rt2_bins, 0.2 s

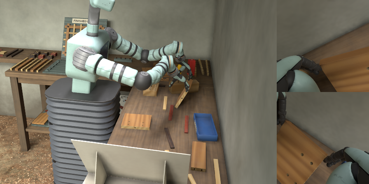R 535 82 148, -14 30 -94, 99 3 -14, 81, tips 13 -11 103, 16 90 104, 3 90 105. L 556 222 156, -22 -18 -96, -88 -39 28, 81, tips 13 11 103, 17 -89 104, 3 -90 105. Base. Camera 566 -1661 893, -14 90 -41, 99 16 2

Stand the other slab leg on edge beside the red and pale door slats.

0 115 130 125 126 109 128 0 128 128 128 129 128 128 128 128 128 115 130 126 126 109 127 1 128 128 128 128 128 128 128 128 128 128 128 128
